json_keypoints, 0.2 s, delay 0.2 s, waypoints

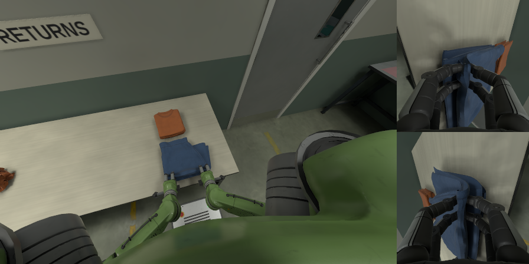R 325 -110 54, 75 0 -67, -67 0 -75, 3, tips 18 -11 144, 18 8 143, -18 8 142, -18 -12 145. L 330 92 53, 75 -1 -67, 67 0 75, 3, tips 18 13 145, 18 -6 142, -18 -8 143, -18 11 145. Base. Head -15 58. Camera 97 -18 873, 52 -14 -85, -26 -97 0
{"right": {"points": [235.6, -109.7, 133.4, 332.8, -110.0, 62.2, 317.5, -110.0, 45.1], "thumb": [17.9, -11.4, 144.3], "index": [18.4, 7.5, 142.9], "middle": [-18.4, 7.9, 142.5], "ring": [-18.4, -12.2, 145.3]}, "left": {"points": [241.0, 93.0, 133.1, 338.1, 91.9, 61.6, 322.8, 92.0, 44.5], "thumb": [18.0, 13.0, 145.4], "index": [18.4, -6.0, 141.7], "middle": [-18.4, -7.9, 143.4], "ring": [-18.4, 10.6, 145.0]}, "base": [0.0, 0.0, 0.000], "head": [-0.260, 1.007]}

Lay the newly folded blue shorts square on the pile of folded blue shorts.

{"right": {"points": [231.1, -112.3, 133.0, 326.7, -112.6, 59.7, 313.3, -112.5, 44.9], "thumb": [18.2, 14.3, 128.5], "index": [18.4, -26.7, 118.4], "middle": [-18.4, -27.4, 117.7], "ring": [-18.4, 28.2, 116.9]}, "left": {"points": [235.6, 89.4, 131.4, 332.2, 89.4, 59.5, 318.9, 89.5, 44.5], "thumb": [18.1, -15.7, 128.6], "index": [18.4, 27.1, 119.2], "middle": [-18.4, 28.0, 118.0], "ring": [-18.4, -28.8, 116.7]}, "base": [0.0, -0.4, -0.001]}
